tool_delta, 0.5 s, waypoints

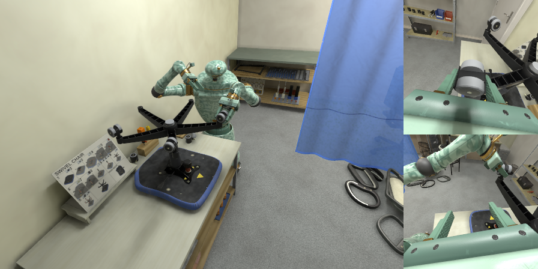R -45 572 1368, 63 56 -54, -41 -35 -84, 81. L 83 621 1057, -48 51 -72, -83 0 56, 57. Base. Camera 1745, -3 57 82, 100 5 0

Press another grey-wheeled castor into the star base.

R500500500 L486500508501501501490 B500500500
